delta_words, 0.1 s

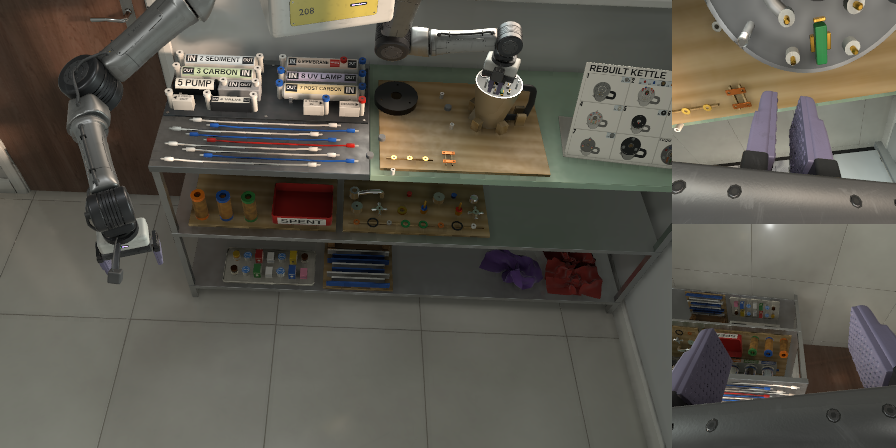R -400 1091 708, 0 100 0, -97 0 -26, 94. L 512 1234 1438, 0 100 1, 92 0 -40, 14. Base. Camera 1456, 2 80 59, 100 -2 0

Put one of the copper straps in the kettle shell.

R right 0 L left 33 down 37 near 25 cw 19 open 8 B500500500
